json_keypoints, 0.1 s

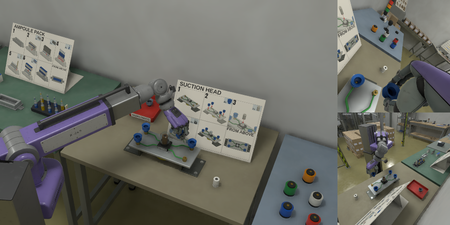R 341 -568 208, 0 0 -100, -54 -84 0, 24, tips 15 25 121, 23 64 122, 6 64 123, -8 28 65, -17 31 57. Camera -946 -579 1392, 77 4 -64, 7 -100 3
{"arm": {"points": [340.5, -568.5, 328.3, 352.5, -549.7, 208.4, 328.8, -586.5, 208.2], "thumb": [15.5, 25.3, 121.3], "index": [23.3, 64.5, 122.5], "middle": [6.2, 63.8, 122.5], "ring": [-7.6, 28.2, 64.5], "little": [-16.6, 31.1, 56.6]}}

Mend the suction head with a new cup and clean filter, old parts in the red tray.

{"arm": {"points": [324.6, -594.2, 287.5, 333.1, -581.8, 167.6, 316.5, -605.7, 167.5], "thumb": [16.3, 39.6, 117.4], "index": [22.4, 57.3, 120.8], "middle": [5.8, 56.5, 119.8], "ring": [-7.7, 28.3, 63.0], "little": [-16.1, 31.1, 57.3]}}
